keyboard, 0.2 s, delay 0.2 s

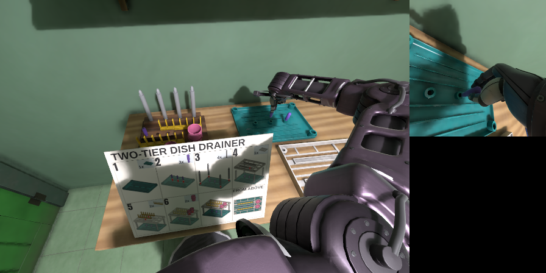R 314 460 526, 18 98 -9, 41 0 91, 7, tips 14 27 105, 19 48 106, 5 46 105, -8 36 47, -18 35 42. Base. Camera 564, 0 78 62, 100 0 0

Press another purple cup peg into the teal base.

> d1 f6 w1 x7 thumb -2 -5 2 index 1 1 0 middle 1 3 1
